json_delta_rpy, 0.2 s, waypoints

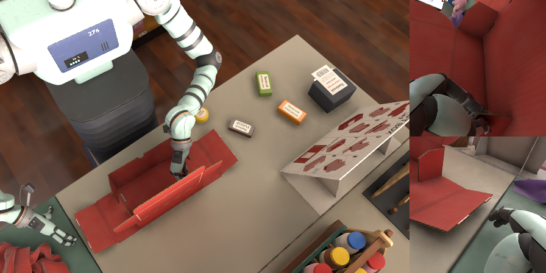R 392 -320 10, -5 45 -89, 99 16 3, 81, tips 13 -31 89, 17 110 90, 3 111 90. L 480 75 44, 36 15 -92, -57 82 -9, 0, tips 10 -34 104, 18 -42 105, 5 -43 104. Base. Camera 830 -91 1123, -36 25 -90, 55 83 1

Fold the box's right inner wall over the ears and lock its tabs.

{"right": {"position": {"x": 1.8, "y": 14.1, "z": -1.3}, "rotation": {"roll": -0.2, "pitch": -0.1, "yaw": 0.1}, "thumb": {"thumb_x": 0.0, "thumb_y": -0.2, "thumb_z": -0.1}, "middle": {"middle_x": 0.0, "middle_y": 0.0, "middle_z": -0.1}}, "left": {"position": {"x": 0.8, "y": 0.6, "z": -10.0}, "rotation": {"roll": 0.1, "pitch": 0.8, "yaw": -0.1}, "thumb": {"thumb_x": 8.7, "thumb_y": -36.8, "thumb_z": -23.8}, "index": {"index_x": -4.0, "index_y": 28.0, "index_z": -18.0}, "middle": {"middle_x": -1.3, "middle_y": 10.8, "middle_z": -5.7}}}
